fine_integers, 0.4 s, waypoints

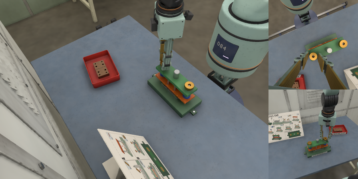R 499 -55 160, 0 0 -100, 51 86 0, 46. Base. Camera 929 376 790, -31 -50 -81, -81 59 -6
49925,-5491,16034,8375,30264,2,4582,0,0,0

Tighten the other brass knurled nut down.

49961,-5458,15988,-2094,31340,0,4583,-3,3,-2
